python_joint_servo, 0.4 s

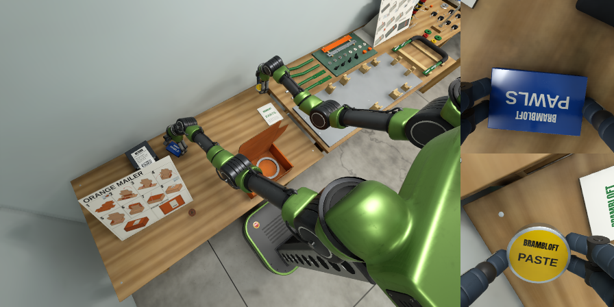R joints 0 38 57 -14 -57 -157, 756 -249 913, 0 0 -100, -94 34 0, 49, tips 0 -33 145, 12 34 146, -12 33 146. L joints 5 41 39 -31 -47 -154, 729 354 844, -10 24 -97, 93 37 0, 79, tips 0 48 145, 12 -48 146, -12 -48 146. Torso joints 677. Base. Camera 188 445 1885, 30 -28 -91, -59 -81 5
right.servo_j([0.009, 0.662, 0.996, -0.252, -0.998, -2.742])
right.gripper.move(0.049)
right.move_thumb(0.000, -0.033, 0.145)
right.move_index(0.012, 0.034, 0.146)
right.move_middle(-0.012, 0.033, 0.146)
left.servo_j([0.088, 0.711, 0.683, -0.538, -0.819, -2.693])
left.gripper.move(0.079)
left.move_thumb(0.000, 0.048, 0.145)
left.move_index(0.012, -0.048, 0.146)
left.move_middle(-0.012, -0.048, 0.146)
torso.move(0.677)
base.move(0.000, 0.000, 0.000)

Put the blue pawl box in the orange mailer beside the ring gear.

right.servo_j([0.009, 0.662, 0.999, -0.252, -0.999, -2.742])
right.gripper.move(0.035)
right.move_thumb(0.000, -0.005, 0.136)
right.move_index(0.012, 0.007, 0.138)
right.move_middle(-0.012, 0.009, 0.139)
left.servo_j([0.083, 0.562, 1.176, -0.438, -1.157, -2.876])
left.gripper.move(0.064)
left.move_thumb(0.000, 0.014, 0.139)
left.move_index(0.012, -0.020, 0.143)
left.move_middle(-0.012, -0.020, 0.143)
